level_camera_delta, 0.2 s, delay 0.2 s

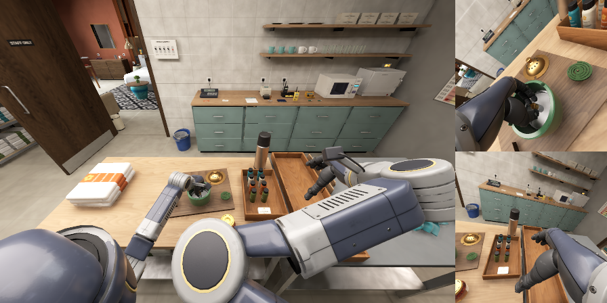R 240 332 304, -28 91 29, 39 -17 90, 96, tips 15 -12 123, 21 106 124, 4 106 125, -13 107 122, -28 104 102. L -148 651 503, -1 100 1, -19 0 -98, 15, tips 14 -31 125, 24 -61 126, 6 -60 125, -10 -42 59, -22 -41 53. Base. Camera 1613, 0 61 79, 100 0 0

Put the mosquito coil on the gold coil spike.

R500500500500500500500 L501462500500500500535t500520500i500479500m500478500r500501505l500501505 B500500500
